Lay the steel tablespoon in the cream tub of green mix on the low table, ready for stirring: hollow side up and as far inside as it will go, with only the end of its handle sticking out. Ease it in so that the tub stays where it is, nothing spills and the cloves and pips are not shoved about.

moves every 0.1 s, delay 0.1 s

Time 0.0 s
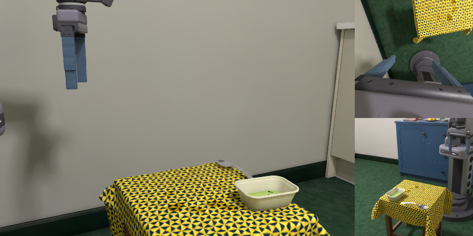C513 R438529456500600500512500401128e391433400

hold
R503501500500501500500
R509503501501503500491
R518507502502506499500
R527510502503509499488
R537512503504513498500
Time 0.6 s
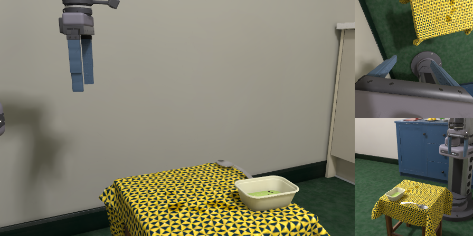C513 R443531457500600502506502400107e393433402

R544514504505516497487
R548515504505517497500
R548515503505517497488
R548515503505517496500
R549514503505517495487
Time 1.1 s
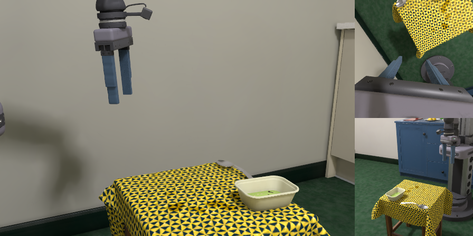C513 R468539459506599509476511403082e406437409

R549514504504517495500
R550515503504517495487
R549515503504517494500
R549515503503518494488
R549517503503517494500
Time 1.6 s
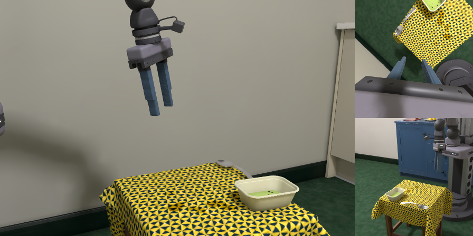C513 R494547461518598513449521417044e420445414

R549519502503517494487
R547520502503517493500
R546522502502517493500
R544525501501517494500
R542528501501517494500
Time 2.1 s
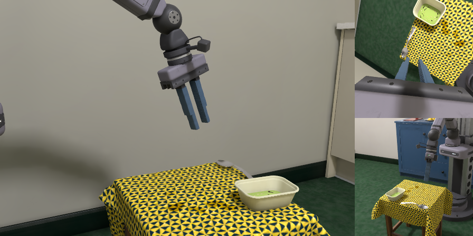C513 R519558462531595509428530438031e434458420

R538531501501515494500
R532532501501512494500
R525530501500508496500
R519526501500504497500
R513520501500502498500
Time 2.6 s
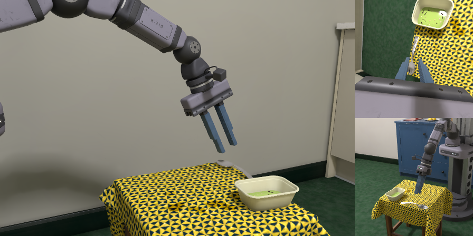C513 R536574462540592502418536455031e445478425

R507513501
R503507501
R501503500
hold
hold
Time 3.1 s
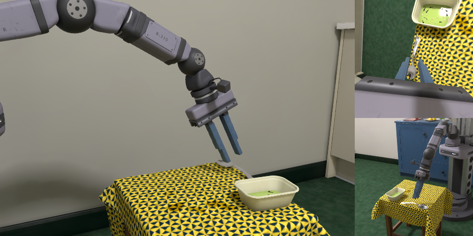C513 R539580463541591502418538456031e448486426

R500500501
R501504503
R502508505500500500497
R505514506500500500496
R507517505501500500497
R506516503
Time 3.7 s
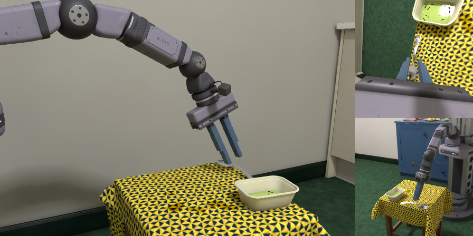C513 R540583464541591502418538456027e449490427

R506512501500500499497
R504508501
R503506500500500500497
hold
hold
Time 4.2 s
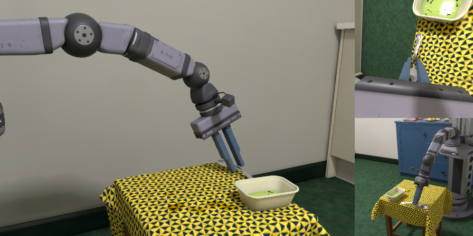C513 R543589465541591502418538456019e450499428

hold
R500499501500500499497
R500500500500500500496
R500500500500500500497
hold
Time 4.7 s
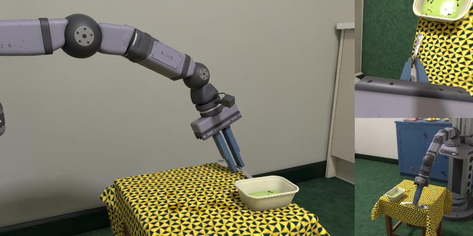C513 R543589465542591503419538456015e450499428

R500500500500500500497
hold
R500500500500500500497
hold
hold
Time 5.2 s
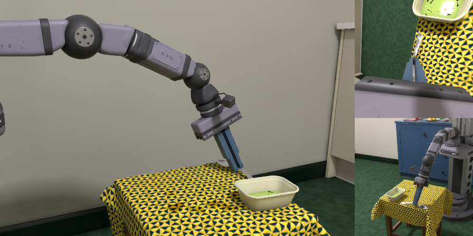C513 R543589465541591502418538457007e450499428

hold
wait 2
R500497500
R500494500
R500489498500497500500
R501486496499494499500
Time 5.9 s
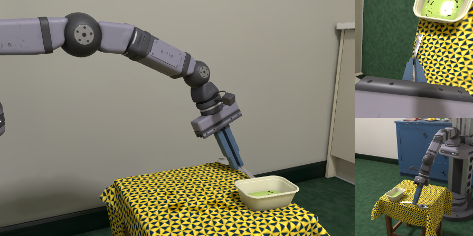C513 R543587465541591503419538456007e450498428

R504481491498490499500
R505479487497486498500
R508478479496483498500
R510480475496482498500
R512484471497482497500
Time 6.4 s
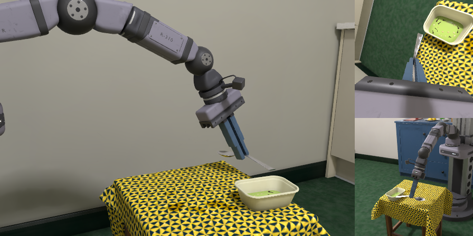C513 R546577458543590508433538436007e450487423

R512486469497482497500
R512488467497482497500
R512492468497482497500
R512494467497481496500
R512495468497481496500
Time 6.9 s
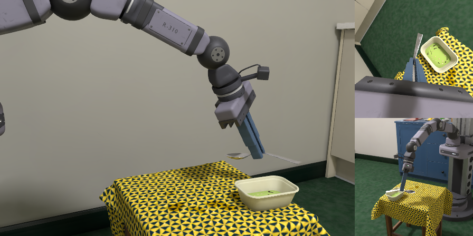C513 R552571441544588519460538416007e452480410

R511497470498482496500
R510499473498482495500
R509500477498481495500
R507501481498482496500
R506503485499485496500
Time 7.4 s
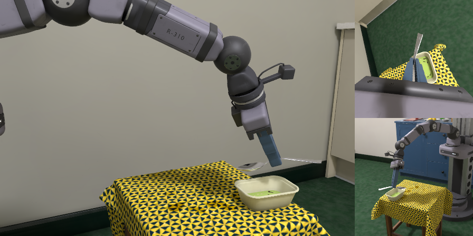C513 R558570427542585531493536407007e455484399

R504504489500488497500
R503504493500492498500
R502504496
hold
hold
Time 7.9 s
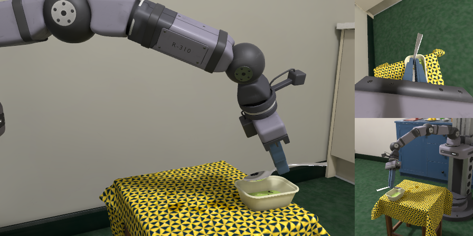C513 R560572422540584537509536407007e458491393

hold
R500503500500499500500
R501506501
R501508501501499499500
R501508501501499499500
R501509500501499499500
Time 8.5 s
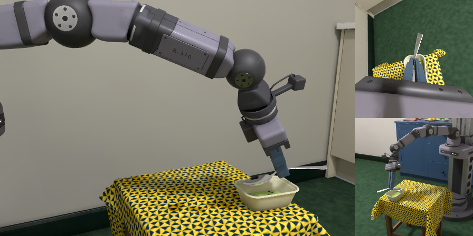C513 R560574423540583538511537408007e458493393

R501509500
R500509500500499500500
R500508500
R500509500
R500508500
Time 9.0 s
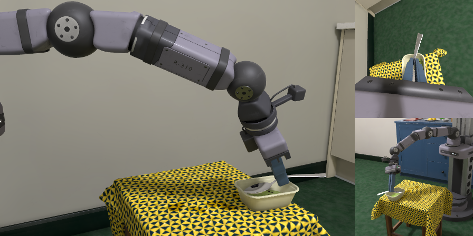C513 R560580423540583539512537408007e459498393

R500506500
R500504500
R500503500
R500503500
R500502500
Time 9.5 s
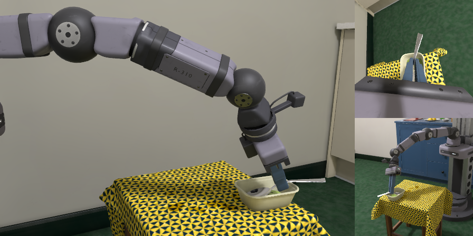C513 R560582423540583539512537408007e459499393

R501502500
R500502500
R500502500
R500501500
R500502500
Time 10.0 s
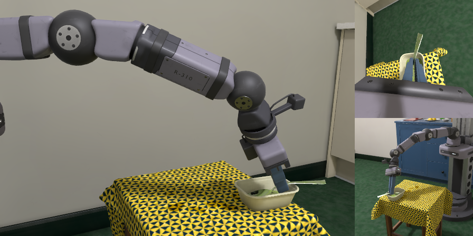C513 R560583423540583539512537408007e459500393

R500502500
R500502500
hold
R500501500
hold
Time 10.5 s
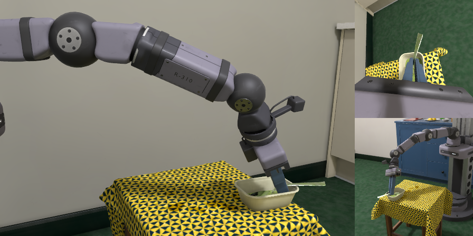C513 R560584423540583539512537408007e459501393

hold
hold
hold
hold
hold
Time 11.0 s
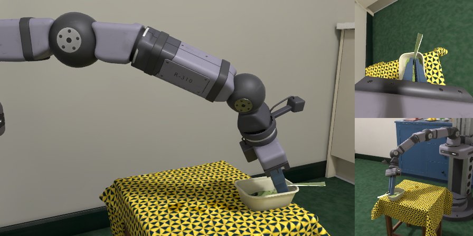C513 R560584423540583539512537408007e459501393

hold
hold
hold
hold
hold
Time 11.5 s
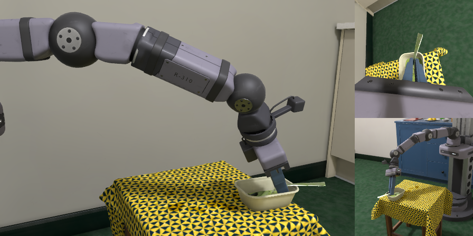C513 R560584423540583539512537408007e459501393

hold
hold
hold
hold
hold
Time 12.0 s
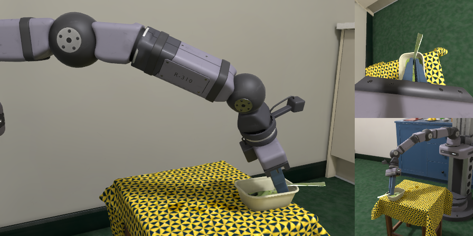C513 R560584423540583539512537408007e459501393

hold
hold
R500500500500500500508
hold
hold
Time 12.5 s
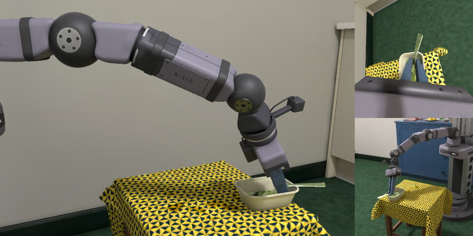C513 R560584423540583539512537408015e459501393

hold
hold
R499499499
R497496498
R495490495
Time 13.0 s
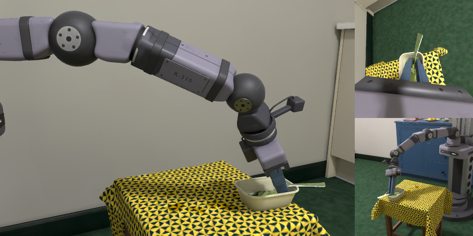C513 R560584423540583539513537408015e459501393

R493483493500500500515
R490477491
R486471490500500500532
R483466490
R480463490500500500509
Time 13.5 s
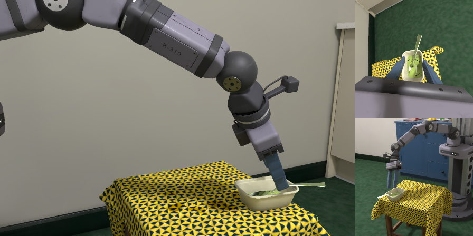C513 R555572418541583539512537408062e456485391

R479465492
R481470495
R486479498
R490487499
R494494499
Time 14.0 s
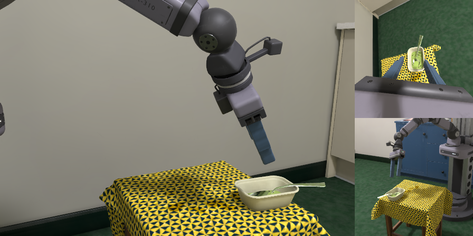C513 R546557415541583539512537408069e447467389

hold
R500500500
hold
hold
hold
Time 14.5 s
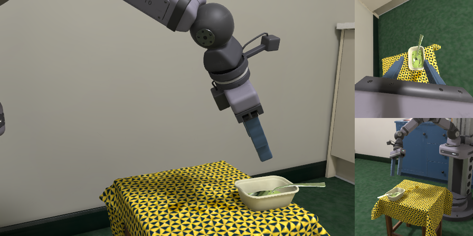C513 R545555415540583539512537408069e446465389

hold
hold
hold
hold
hold
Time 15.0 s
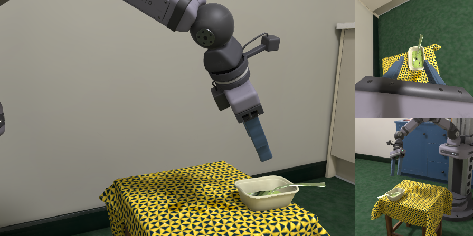C513 R545555415540583539512537408069e446465389

done
